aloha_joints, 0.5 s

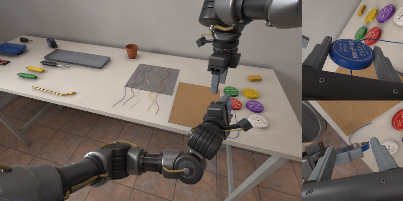R joints 123 -14 -143 57 -66 59 -95, 611 -75 182, -6 -14 -99, 93 -38 -1, 60. L joints 42 -5 -77 100 59 -55 119, 587 -126 112, 92 -37 -14, -28 -36 -89, 69. Torso joints 668. Camera 130 24 516, 70 21 -69, 28 -96 0
[0.740, -0.081, -1.340, 1.749, 1.027, -0.955, 2.069, 0.63, 2.152, -0.246, -2.503, 0.995, -1.158, 1.038, -1.661, 0.54, 0.668]

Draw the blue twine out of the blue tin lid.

[0.740, -0.082, -1.340, 1.748, 1.027, -0.954, 2.069, 0.55, 2.106, -0.230, -2.457, 1.112, -1.176, 0.917, -1.594, 0.61, 0.668]
